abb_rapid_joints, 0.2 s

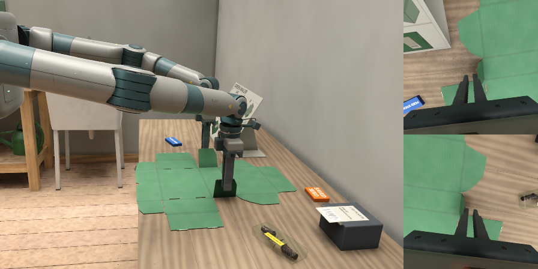R joints 82 19 -97 53 90 -77 34, 776 -193 64, 0 0 -100, 0 -100 0, 14. L joints 83 14 -101 51 -87 76 -143, 775 144 63, 0 0 -100, 0 -100 0, 14. Torso joints 747. Base. Camera 483 -1150 542, 20 93 -30, 98 -19 5
T_ROB_R: MoveAbsJ [82.0,19.4,-97.4,53.2,89.7,-77.1,34.3], vmax, fine, tool0;
T_ROB_R: g_MoveTo 13.9;
T_ROB_L: MoveAbsJ [83.2,14.4,-101.0,51.1,-87.4,75.8,-142.9], vmax, fine, tool0;
T_ROB_L: g_MoveTo 13.8;
Set_torso [746.7];
Set_base [0.0,0.0,0.0];

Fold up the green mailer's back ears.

T_ROB_R: MoveAbsJ [81.4,16.5,-95.9,52.0,90.4,-76.8,35.6], vmax, fine, tool0;
T_ROB_R: g_MoveTo 14.0;
T_ROB_L: MoveAbsJ [82.6,11.2,-99.7,49.0,-86.4,75.2,-142.0], vmax, fine, tool0;
T_ROB_L: g_MoveTo 14.0;
Set_base [0.1,-0.2,0.0];
